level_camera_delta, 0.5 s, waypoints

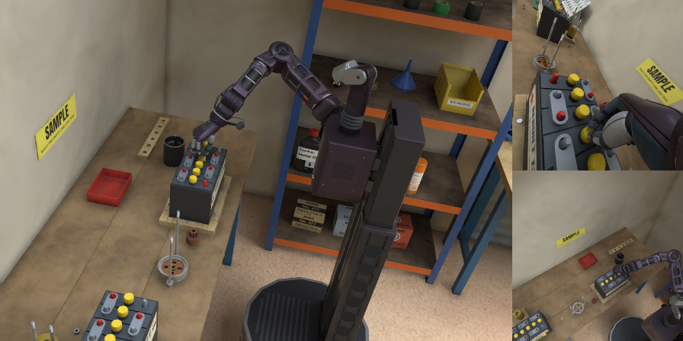R -45 1029 1448, -2 100 -1, -85 -2 -52, 2, tips 12 32 104, 20 47 105, 5 46 105, -8 34 56, -18 33 50. Base. Camera 2011, 8 59 80, 99 -13 0

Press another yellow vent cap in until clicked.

R499493496501500498501t500500501i500500500m500501500r500499500l500500500 B500500500
